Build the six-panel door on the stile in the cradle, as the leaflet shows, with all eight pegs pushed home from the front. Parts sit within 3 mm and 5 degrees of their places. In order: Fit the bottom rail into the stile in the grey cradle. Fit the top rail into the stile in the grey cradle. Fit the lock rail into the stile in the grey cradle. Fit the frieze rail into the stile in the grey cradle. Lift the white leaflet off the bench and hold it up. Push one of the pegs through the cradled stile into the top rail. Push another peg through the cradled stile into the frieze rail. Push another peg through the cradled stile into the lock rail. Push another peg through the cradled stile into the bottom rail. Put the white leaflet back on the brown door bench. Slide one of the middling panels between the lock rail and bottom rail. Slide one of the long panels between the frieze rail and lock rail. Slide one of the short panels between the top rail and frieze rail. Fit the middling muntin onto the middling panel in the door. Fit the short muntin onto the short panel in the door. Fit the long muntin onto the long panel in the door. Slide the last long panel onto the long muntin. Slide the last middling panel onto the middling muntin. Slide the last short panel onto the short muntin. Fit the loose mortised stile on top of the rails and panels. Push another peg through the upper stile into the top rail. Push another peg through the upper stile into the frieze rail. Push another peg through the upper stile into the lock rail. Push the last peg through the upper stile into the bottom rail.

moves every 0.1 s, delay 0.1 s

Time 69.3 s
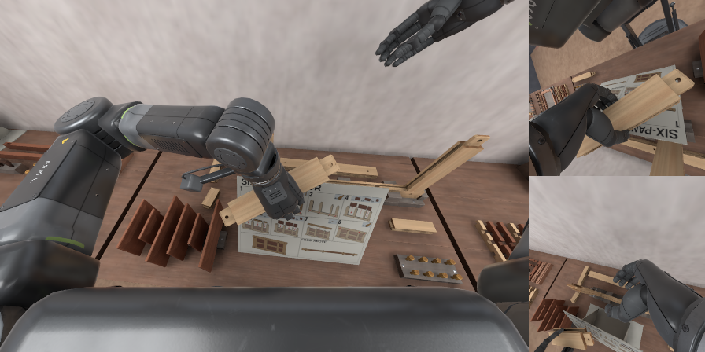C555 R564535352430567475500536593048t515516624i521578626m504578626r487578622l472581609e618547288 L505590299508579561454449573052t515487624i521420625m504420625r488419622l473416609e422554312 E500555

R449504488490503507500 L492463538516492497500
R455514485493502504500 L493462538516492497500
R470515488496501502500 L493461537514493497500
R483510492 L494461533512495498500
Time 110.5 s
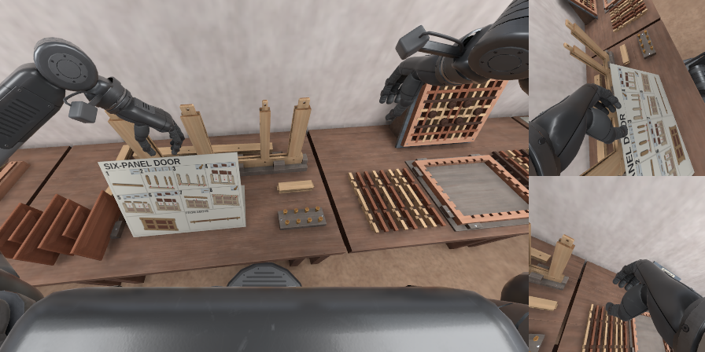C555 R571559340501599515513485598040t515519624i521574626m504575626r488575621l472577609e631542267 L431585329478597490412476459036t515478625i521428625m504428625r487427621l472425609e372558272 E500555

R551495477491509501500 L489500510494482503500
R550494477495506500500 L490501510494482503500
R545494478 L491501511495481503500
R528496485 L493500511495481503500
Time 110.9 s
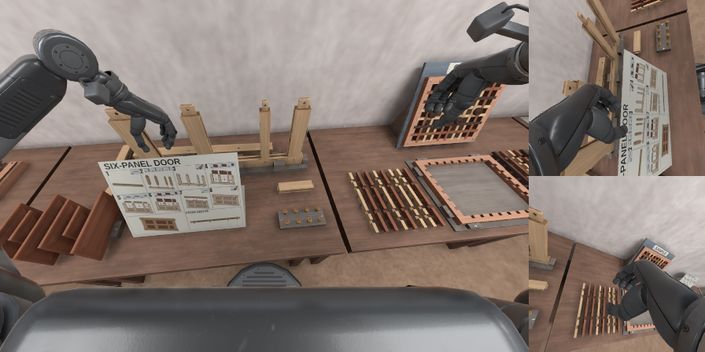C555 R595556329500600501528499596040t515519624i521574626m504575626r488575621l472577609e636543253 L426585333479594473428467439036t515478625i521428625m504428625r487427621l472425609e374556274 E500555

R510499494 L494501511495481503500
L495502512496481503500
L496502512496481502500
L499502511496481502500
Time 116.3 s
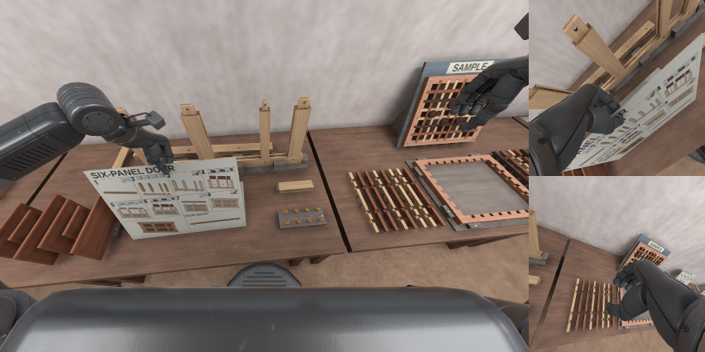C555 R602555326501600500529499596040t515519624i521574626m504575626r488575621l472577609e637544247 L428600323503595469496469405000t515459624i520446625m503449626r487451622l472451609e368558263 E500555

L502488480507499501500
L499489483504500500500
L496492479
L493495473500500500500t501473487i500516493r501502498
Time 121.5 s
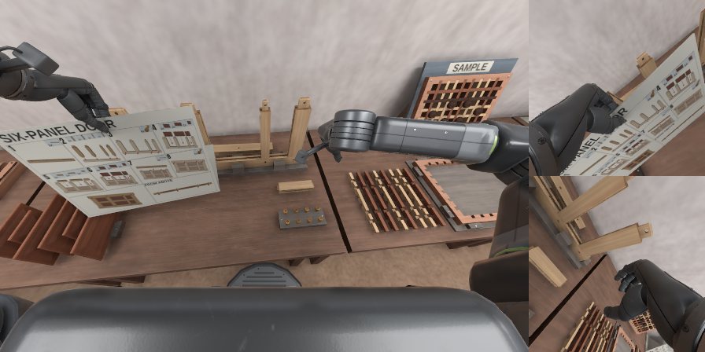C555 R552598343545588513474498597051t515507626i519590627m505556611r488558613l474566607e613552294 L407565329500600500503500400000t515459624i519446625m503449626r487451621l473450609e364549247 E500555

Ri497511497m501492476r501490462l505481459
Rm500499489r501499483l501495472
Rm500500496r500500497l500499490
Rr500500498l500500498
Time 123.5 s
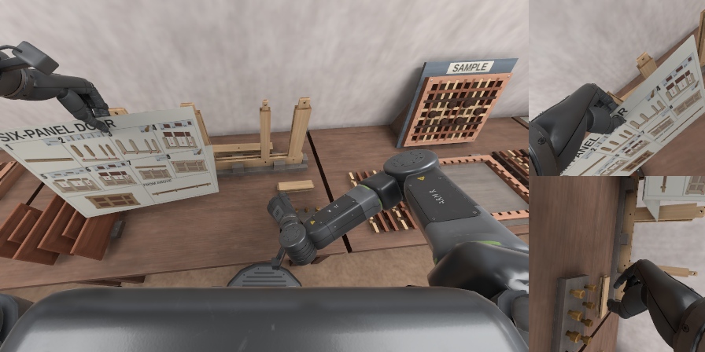C555 R519642315545570556422500563012t515527624i516564625m506544574r490541566l479539559e584580306 L407565329500600500503500400000t515459624i519446625m503449626r487451621l473450609e364549247 E500555

Rt500499501
hold
hold
Lm500509495
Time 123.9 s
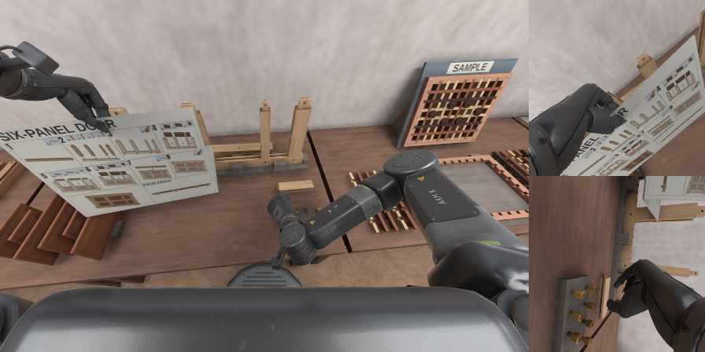C555 R519642316544570555422500563015t515526625i515567625m506544574r490540566l479539560e584580305 L407565329500600500503500400000t515459624i519446625m505449626r488451621l473450609e364549247 E500555

hold
hold
R501508500501500500500
R502516500502500500500
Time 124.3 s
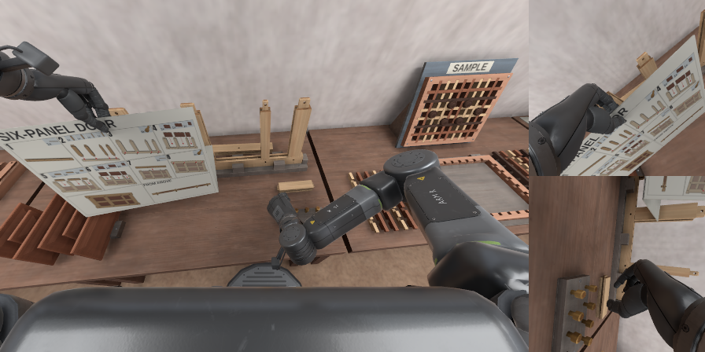C555 R519642316544570555422500563015t515526625i515567625m506544574r490540566l479539560e584580305 L407565329500600500503500400000t515459624i519446625m505449626r488451621l473450609e364549247 E500555

R502524500
R501526499
R500523500
R501518500e503515490
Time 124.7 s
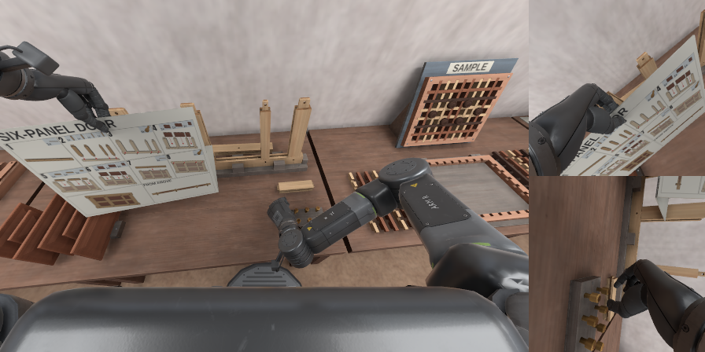C555 R519650316545569556422499563015t515526625i515567625m506544574r490540566l479539560e583585303 L407565329500600500503500400000t515459624i519446625m505449626r488451621l473450609e364549247 E500555

R501510500e505512491
R502504499500500500500
hold
hold
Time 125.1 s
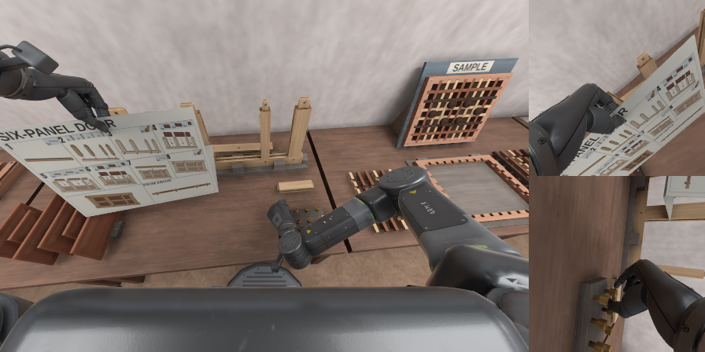C555 R519654316545569556422499563015t515526625i515567625m506544574r490540566l479539560e584589301 L407565329500600500503500400000t515459624i519446625m505449626r488451621l473450609e364549248 E500555

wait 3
R500501500499500500500
R499500501498500500500t500504500i500498500
Rt500507500i500496500
R500500500499500501500i500496500
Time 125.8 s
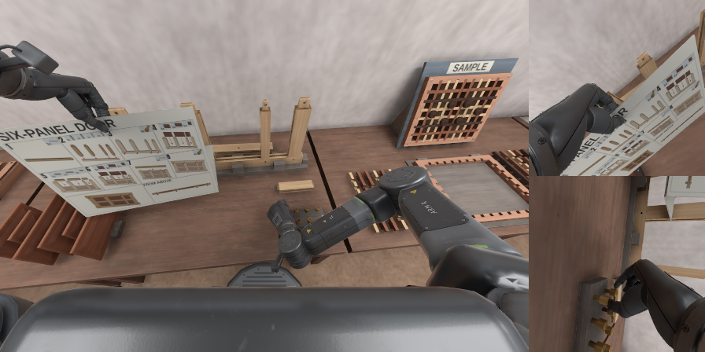C555 R519654316545570556422500563015t515526625i515567625m506544574r490540566l479539560e584589301 L407565329500600500503500400000t515459624i519446625m505449626r488451621l473450609e364549248 E500555

Rt500506500i500496500
Rt500505500i500496500
Rt500505500i501495500
R501501500t500501500i500499500
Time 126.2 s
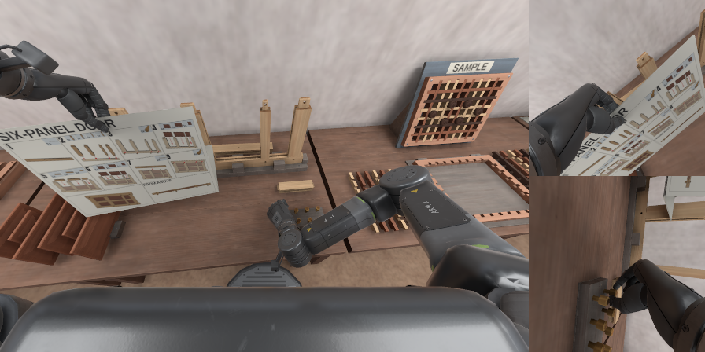C555 R519654316544571555422500563004t515534625i515562625m506544574r490540566l479539560e585588301 L407565329500600500503500400000t515459624i519446625m505449626r488451621l473450609e364549248 E500555

Rt500505498i500495498m500500499r500500499l500500499
Rt501510496i501492497m500500497r500500497l501500497
hold
Ri501492498m500500497r500500497l501501497
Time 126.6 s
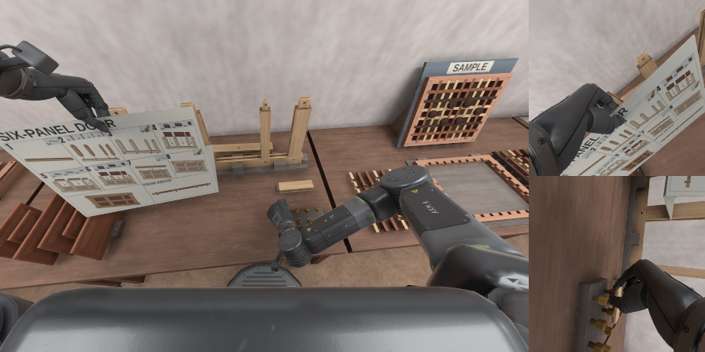C555 R519654316544571555422500563003t515535625i515561625m506544573r490540565l478539559e585588301 L407565329500600500503500400000t515459624i519446625m505449626r488451621l473450609e364549248 E500555

Rm500500497r500500497l501500497
Rm500500497l500500498
Rm500500497r500500497l500500498
hold
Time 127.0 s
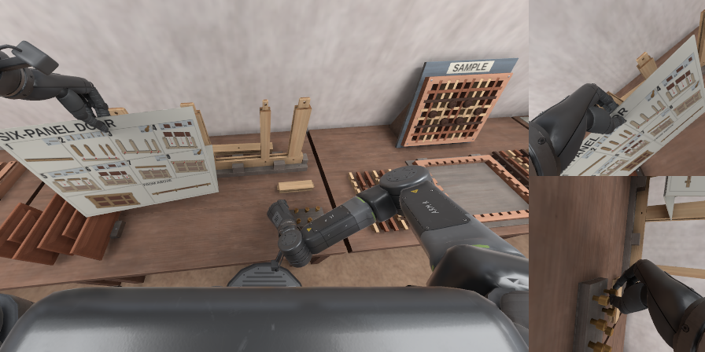C555 R519654316544571555422500563002t515536624i515561625m506544569r491540561l479539555e585588301 L407565329500600500503500400000t515459624i519446625m505449626r488451621l473450609e364549248 E500555

Rt500508498i501491497m500500497r500500497l500501498
Lt499475488i501515493m500510494r500503498
Rm500500497r499501498l500501498
R501498500
R501493500m500501497 Li499512495r501503499
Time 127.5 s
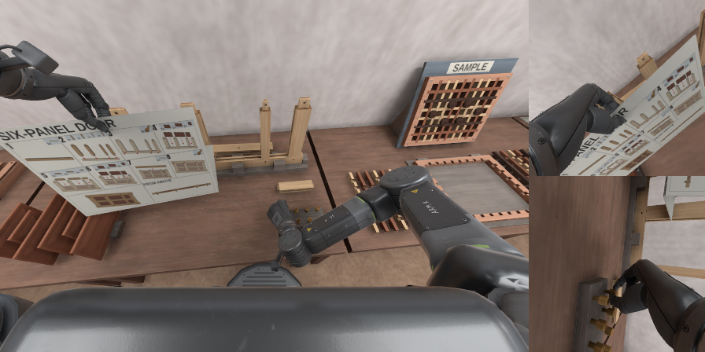C555 R519654316544571555422500563003t515535624i516561625m506545565r490540558l479541552e585588301 L407565329500600500503500400000t515460624i521446625m506449625r487451621l473450609e364549248 E500555

R501487500r500501499l500501499
R500482499
R501476499e502488505
R501469500t501509498r500502499e502484507
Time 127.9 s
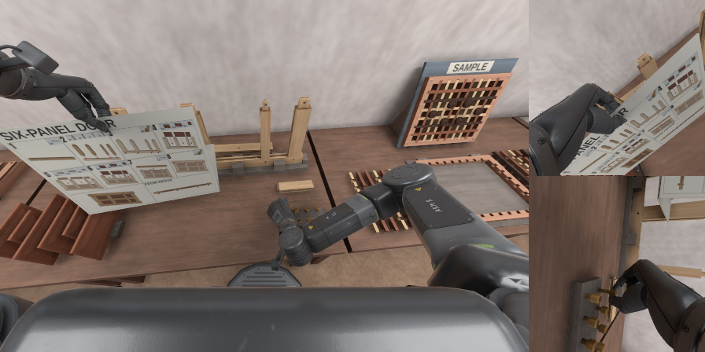C555 R519649316544571555422500563003t515535624i516561625m506546562r490542556l478542551e586586302 L407565329500600500503500400000t516459624i522446625m506449626r487451622l473450609e364549248 E500555

R502468503501502502500e505484506
R505474508502505506500
R509483512504508510500
R512493515505511513500
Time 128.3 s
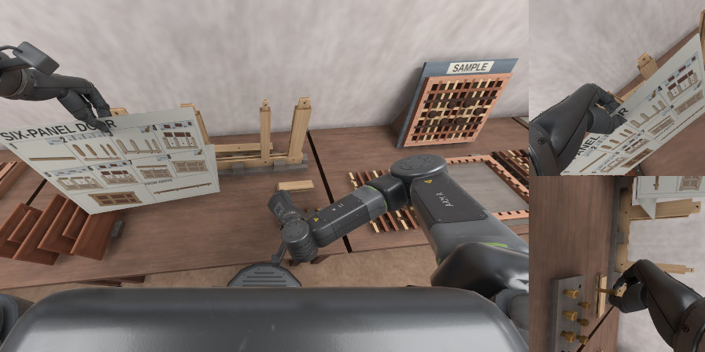C555 R520637317543572554424496565003t515535625i516561625m506546562r490543556l478542551e588581303 L407565329500600500503500400000t516459624i522446625m506449626r487451622l473450609e364549247 E500555

R512499517505512515500
R511502517505512515500 Lt498475489r501504498l501501500
R510502517505512515500
R510503516505512514500e510504492
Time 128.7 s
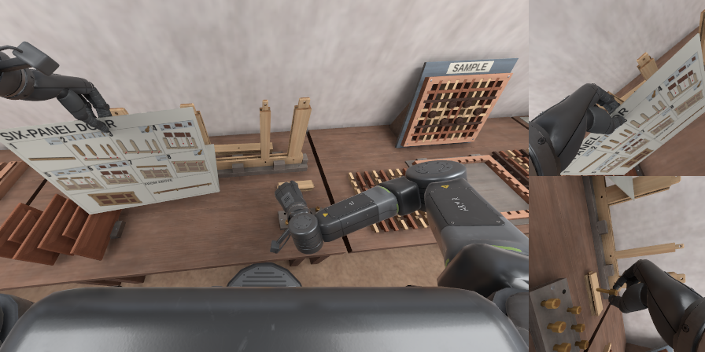C555 R523635323538576553436480574003t515535625i516561625m506546562r490543556l478542551e595582299 L407565329500600500503500400000t516459624i522446625m506449626r487451622l473450609e364549247 E500555

R510503516505512515500
R510504516505512515500
R509504515504512515500
R509504515504512514500
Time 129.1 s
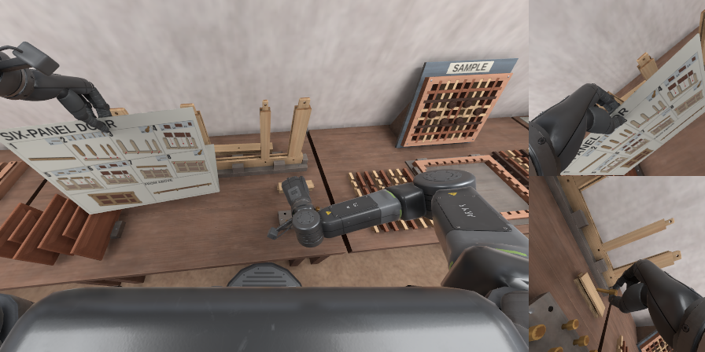C555 R527637331529580552458462582003t515535625i516561625m506546562r490543556l478542551e599584295 L407565329500600500503500400000t516460624i522446625m506449626r487451622l473451609e364549247 E500555

R508503514504512514500 Lm498511494l502501499
R508503514505513515500e501507495
R508504514504513515500 Lm500510495
R507504514504513514500 Lm503507496l500499500
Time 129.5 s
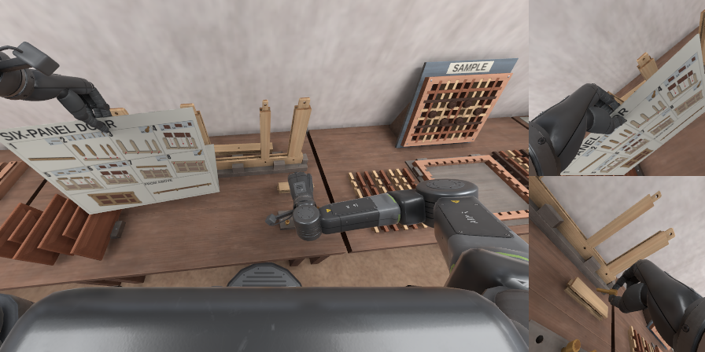C555 R530638337522583552482451585003t515535625i516561625m506546562r490543556l478542551e600588292 L407565329500600500503500400000t515460624i522446625m502449625r487451622l474451609e364549247 E500555

R507504513504513514500
R506504512504513514500 Lm501509495l499500500
R506504511504513514500t502509497i501492498 Ll498499500
R505504511504513514500
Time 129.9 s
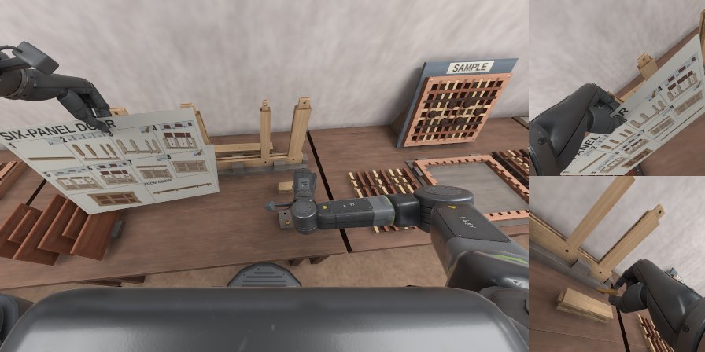C555 R532639342514584553509446584003t515535625i516561625m506546562r490543556l478542551e600592290 L407565329500600500503500400000t516459624i522446625m504449626r487451622l474450609e364549247 E500555

R505503511504513514500e494508498
R505504511504513514500e493508498
R504504510504513514500e493509498
R503504509504513514500
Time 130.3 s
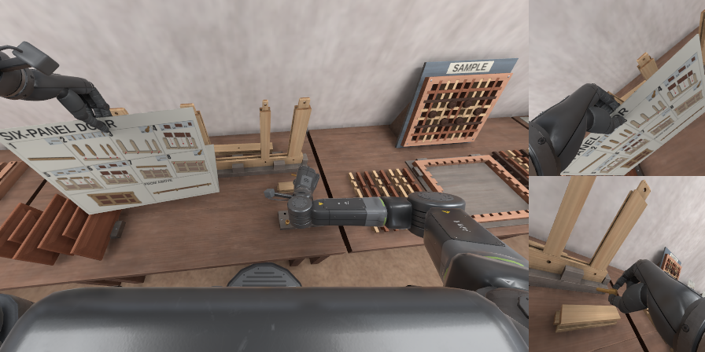C555 R534640347508583555532445578003t516536624i515561626m506546562r490543556l478542551e597595288 L407565329500600500503500400000t516459624i522446625m503449625r487451622l472449609e364549247 E500555

R503503509504514514500
R503503509504514513500
R503504509504513513500
R503504508504513513500
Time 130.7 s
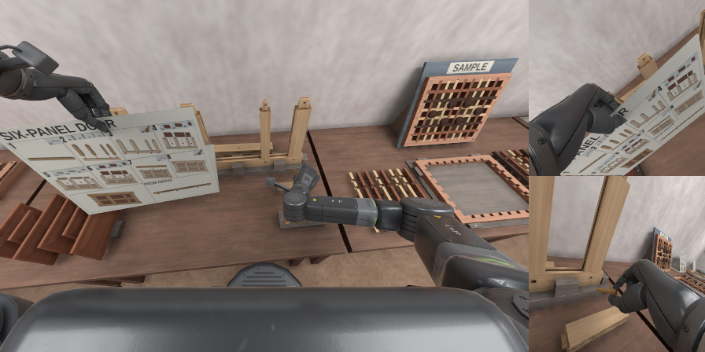C555 R535641351502581559559451565003t516536624i515561626m506546562r490543556l478542551e593600287 L407565329500600500503500400000t516459624i522446625m503449625r487451622l472449609e364549247 E500555

R502504508504514514500
R501504507504514514500e487508500
R500504507504514514500
R500505507504514513500
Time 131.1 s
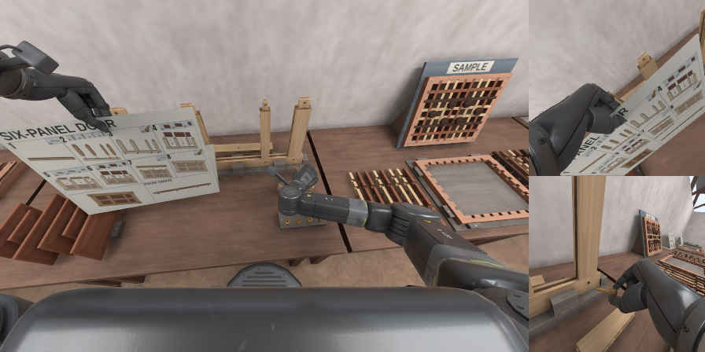C555 R535643355499578563578462549003t516536624i515561626m506546562r490543556l478542551e589604286 L407565329500600500503500400000t516459624i522446625m503449625r487451622l472449609e364549248 E500555

R500505506504514513500
R500504506504514513500
R499505506504514513500e481515492
R498506507504514513500e476520486
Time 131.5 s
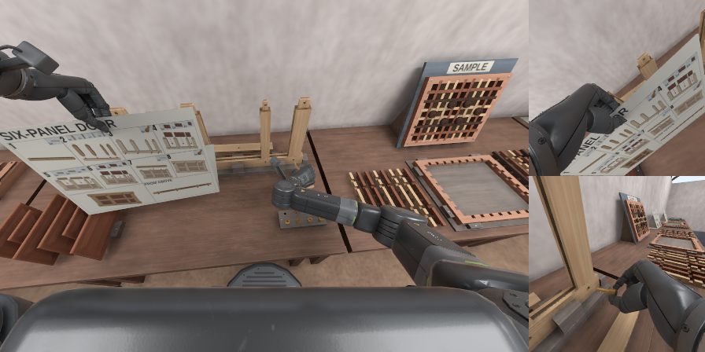C555 R535644358497574568592476530003t516536624i515561626m506546562r490543556l478542551e583608285 L407565329500600500503500400000t516459624i522446625m503449625r487451622l472449609e364549247 E500555

R499511510504512510500e473520484
R501517517503509507500e473515489 Lt497476489r501505498
R501518517502505504500t500508498i502491497e480508496
R501511510e490503500
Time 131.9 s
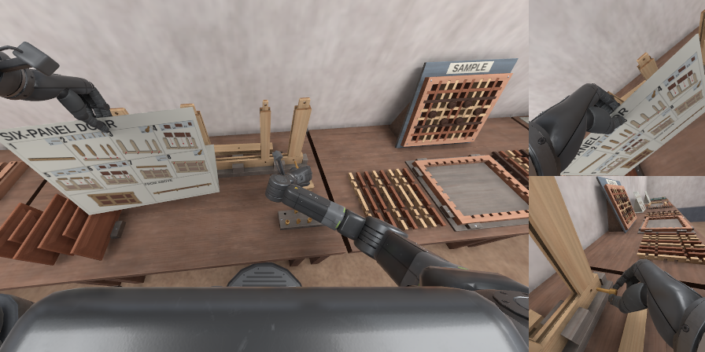C555 R534648363499570571599489513003t516536624i515561626m506546562r490543556l478542551e573615280 L407565329500600500503500400000t516459624i522446625m503449625r487451622l472449609e364549247 E500555

hold
hold
hold
hold
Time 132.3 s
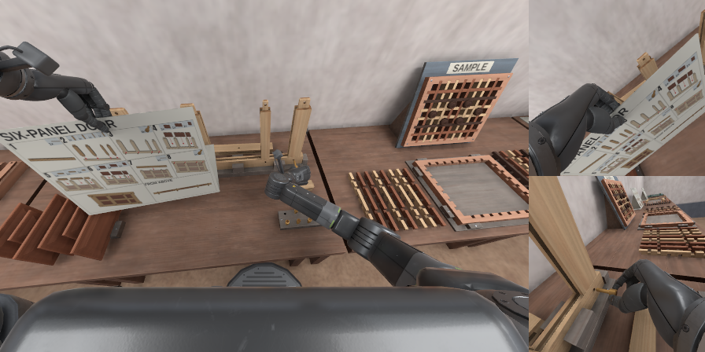C555 R534651365499569572599490511003t515535625i516560625m506546562r490543556l478542551e570616280 L407565329500600500503500400000t516459624i522446625m503449625r487451622l472449609e364549247 E500555

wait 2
R498501501499502500500
R497501502498504500500
R497500503498504500500
R499500504
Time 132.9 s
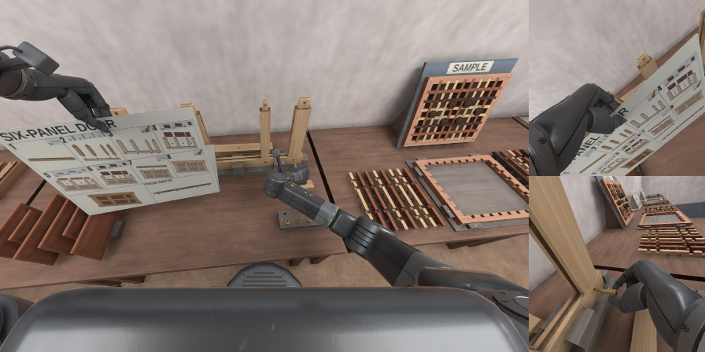C555 R534651366500570571599490509003t515535625i516560625m506546562r490543556l478542551e568616280 L407565329500600500503500400000t516459624i522446625m503449625r487451622l472449609e364549247 E500555

R500501504
R500501504
hold
hold
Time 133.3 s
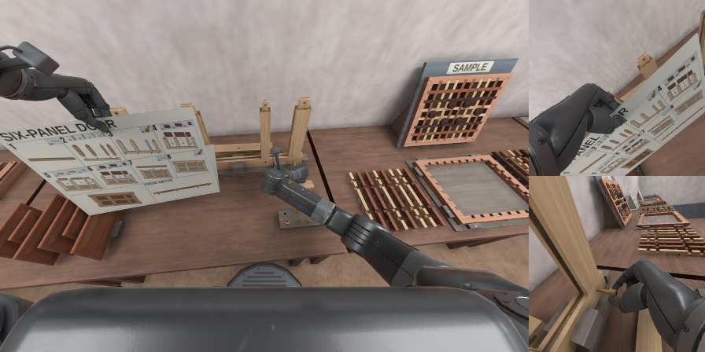C555 R533651367502571570599490507003t515535625i516560625m506546562r490543556l478542551e566615282 L407565329500600500503500400000t516459624i522446625m503449625r487451622l472449609e364549247 E500555

Rt502509497
hold
hold
hold
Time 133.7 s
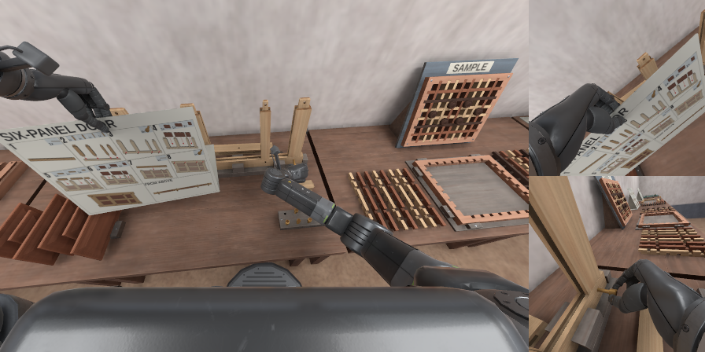C555 R533651368502571570599490507003t516535625i516561625m506546562r490543556l478542551e566615282 L407565329500600500503500400000t516459624i522446625m503449625r487451622l472449609e364549247 E500555

hold
R501501505t501513496i501488496m500499501r500500501
R500501510t502516495i502485495
R500500514 Lt496476489i498513494r501506497
R499500514r500500499
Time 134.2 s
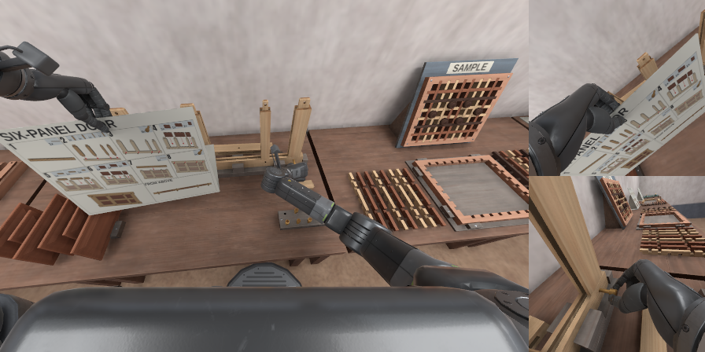C555 R533651370502571570599490507002t516536624i516560625m506545563r490543556l478542551e565615283 L407565329500600500503500400000t516459624i522446625m503449625r487451622l472449609e364549247 E500555

R500501512
R500501510
R500500506 Li499514494
hold
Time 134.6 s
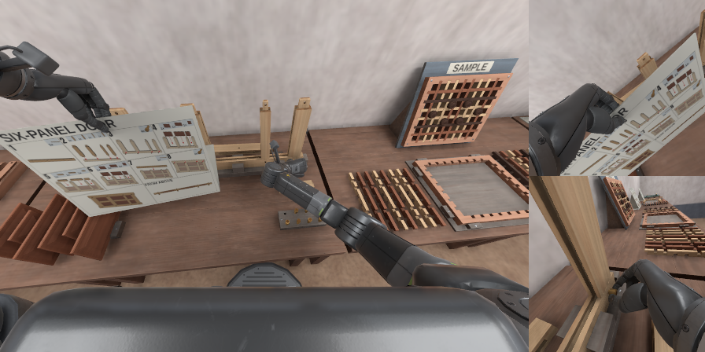C555 R532651374502571570599490507002t516536625i516560625m506545563r490543556l478542551e562613285 L407565329500600500503500400000t515459624i521446625m503449625r487451622l472449609e364549247 E500555

hold
R501500500501499500500
Li500515493m502510494
hold
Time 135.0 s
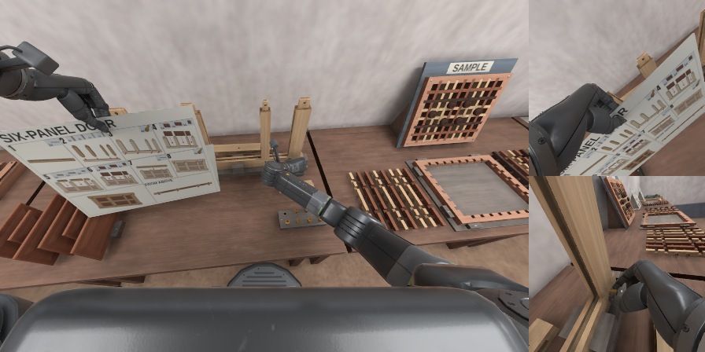C555 R532651375502571570599490507002t515536624i516561625m506545563r490543556l478542551e562613286 L407565329500600500503500400000t515459624i520446625m503449625r487451622l472449609e364549247 E500555

hold
hold
R501501499t502512496i501488496
Rt501504499i500496499
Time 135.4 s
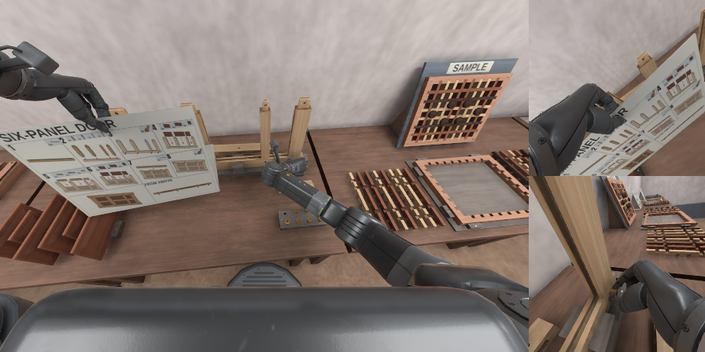C555 R532651375502571571599490508002t515536624i516561625m506545563r490543556l478542551e562613285 L407565329500600500503500400000t515460624i519446625m506449625r487452621l472449609e364549247 E500555

Rt500499500i500501500
Rt500499500
Rt500498500i500502500
Rt500498500i500502500
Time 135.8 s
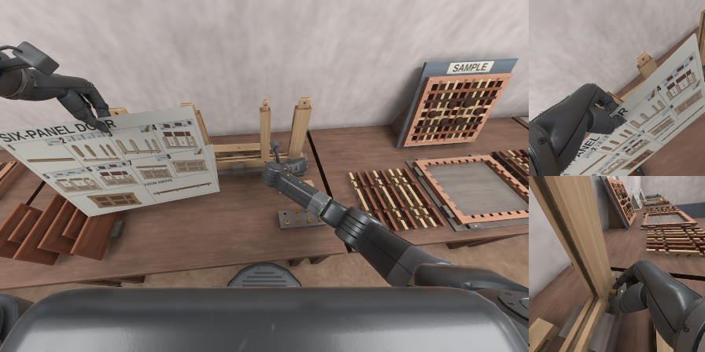C555 R532651375502570571599490508005t515534625i516562626m506545563r490543556l478542551e562613285 L407565329500600500503500400000t515460624i519446625m506449625r487452621l472449609e364549247 E500555

Rt500496500i500504500
Rt500495500i500502500m500500502r500498502l500499502
Ri499500500m500497504r500499504l500499503
Rm500498507r500497504l501498506
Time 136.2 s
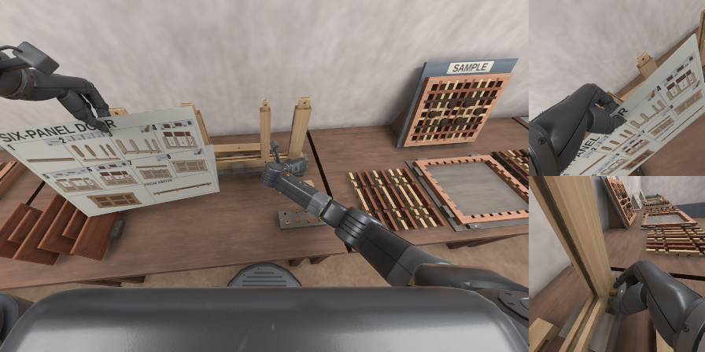C555 R532651375502570571599490508011t515530625i516566626m506544564r490542557l478541552e562613285 L407565329500600500503500400000t515460624i519446625m506449625r487452621l472449609e364549247 E500555

Ri500499500m500501505r500499506l500499504
Rm500500504l500500503
Rm500500502r500500504l500500502
Rm500500502
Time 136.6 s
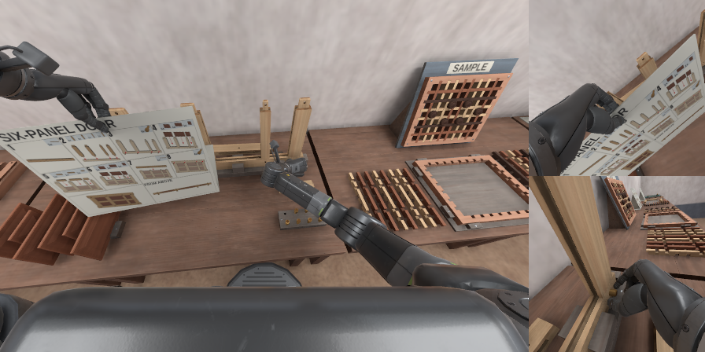C555 R532651375502570571599490508011t515528625i515565626m507543571r490541563l478540557e562613285 L407565329500600500503500400000t515460624i519446625m506449625r487452621l472449609e364549247 E500555

Rm500500502r500500502
Rm500500502l501500501
Rm500501502
hold
R501495494l500499501
R500486485
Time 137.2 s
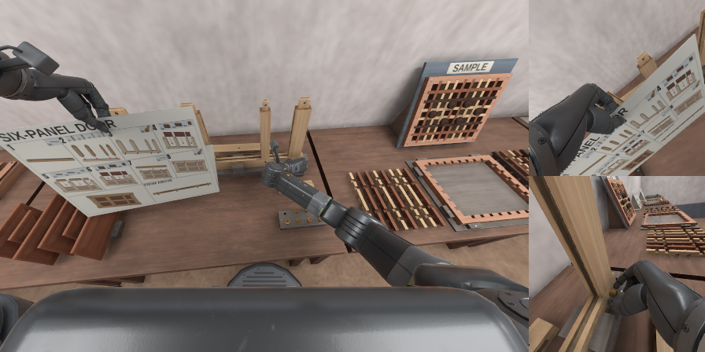C555 R532651375502570571599490508011t515528625i515565626m507543574r490540566l479540559e562613285 L407565329500600500503500400000t515460624i519446625m506449625r487452621l472449609e364549247 E500555

R500479478499499499500t500497500i499503500e516502495
R500477475499497496500
R499481477499493492500i500502500
R497490483499489489500
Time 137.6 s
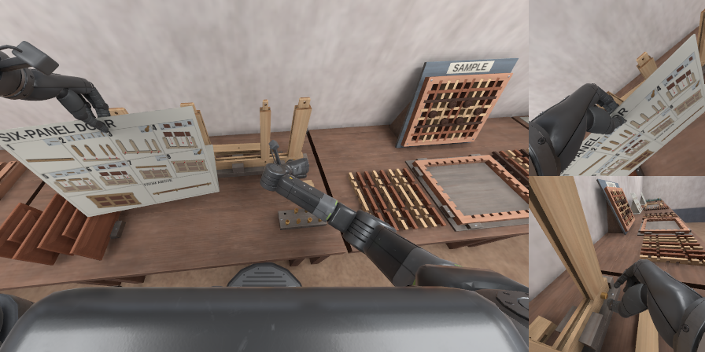C555 R532642366502571570598487511015t515526625i515567626m507544574r490540566l479539560e567614283 L407565329500600500503500400000t515460624i519446625m506449625r487452621l472449609e364549247 E500555

R496499489499487486500
R495503492499487485500
R495504492499487485500
R495504492498487485500e511495502
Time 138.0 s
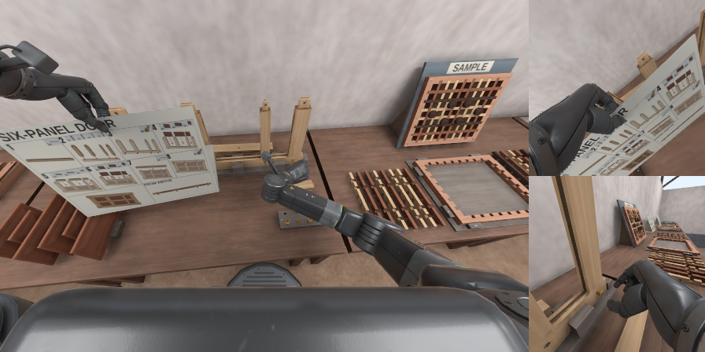C555 R530641361503572570591468528015t515526625i515567626m507544574r490540566l479539560e573614282 L407565329500600500503500400000t515460624i519446625m506449625r487452621l472449609e364549247 E500555

R495505492498487486500e511494502
R495505493499487486500e511495502
R496505493499486486500
R496505492499486485500
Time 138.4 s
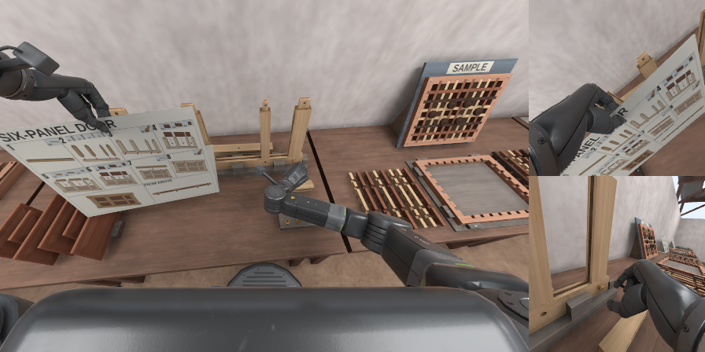C555 R528643359505572569577453543015t515526625i515567626m507544574r490540566l479539560e577612283 L407565329500600500503500400000t515460624i519446625m506449625r487452621l472449609e364549247 E500555

R496505492499487485500
R496505492499487485500
R496504492499487485500
R497504491499487485500 Lt498476489i501514494r502506497
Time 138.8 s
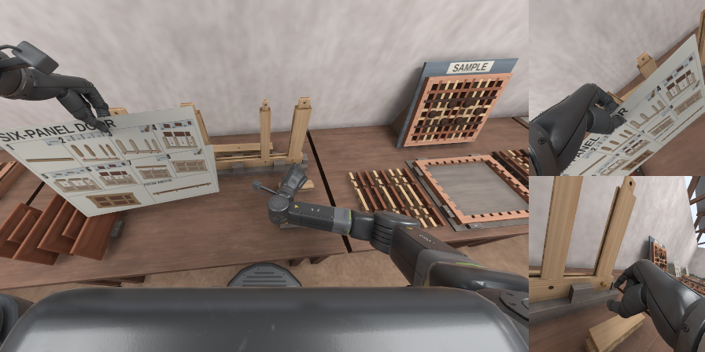C555 R526644356508572569556440556015t515526625i515567626m507544574r490540566l479539560e581610283 L407565329500600500503500400000t515460624i519446625m506449625r487452621l472449609e364549248 E500555

R497504491499487486500e512491503
R497503491499486486500 Li500513494
R498502491499487485500 Li498510496
R498503490499487485500
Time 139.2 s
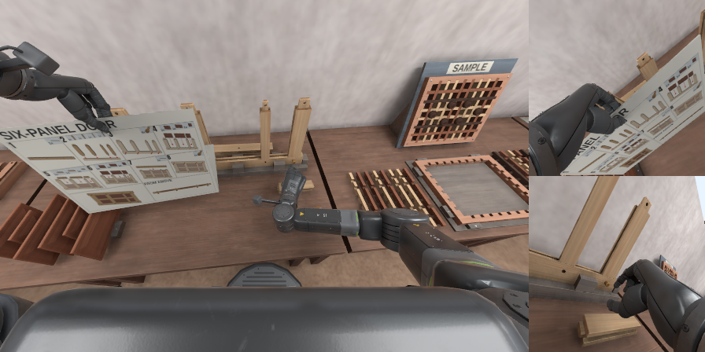C555 R524646352510571570527430566015t515526625i515567626m507544574r490540566l479539560e586607284 L407565329500600500503500400000t516460625i523446625m506449625r488452621l472449609e364549247 E500555

R498503490499487485500
R499502490499487485500
R499501490499487485500e513488504 Li498512495r501506496
R499501490499487486500e513487505
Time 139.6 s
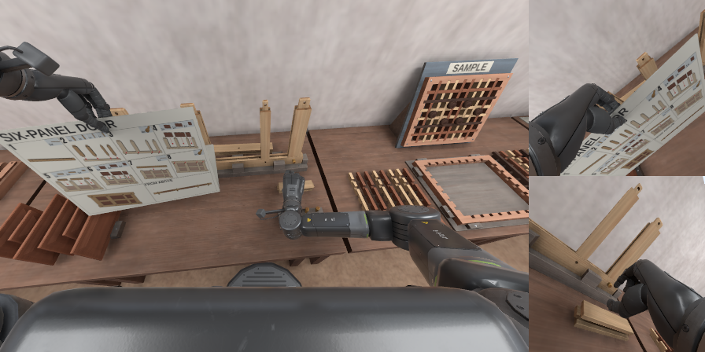C555 R524646348512569571502428569015t515526625i515567626m507544574r490540566l479539560e591604284 L407565329501600500503500400000t516460624i522446625m506449625r488452621l472449609e364549247 E500555

R500500490499487485500e513487504
R500500489499487485500e513487503
R501499488500487485500
R501499488500487485500
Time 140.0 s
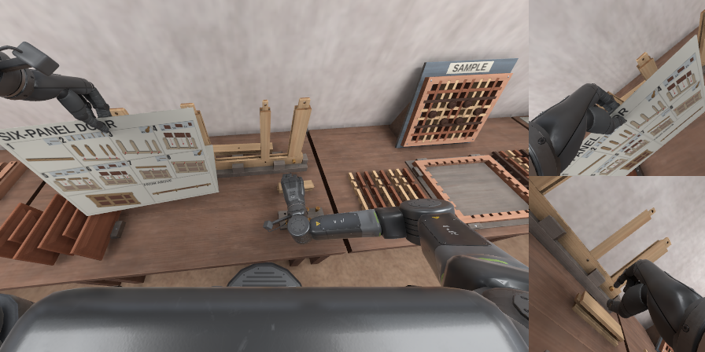C555 R523646343513567573471432567015t515526625i515567626m507544574r490540566l479539560e596599286 L407565329501600500503500400000t515460624i521446625m506449625r487452621l472449609e364549247 E500555

R501499488499487485500
R501498488499487485500
R502498487499487485500
R502497487499487485500e512482505
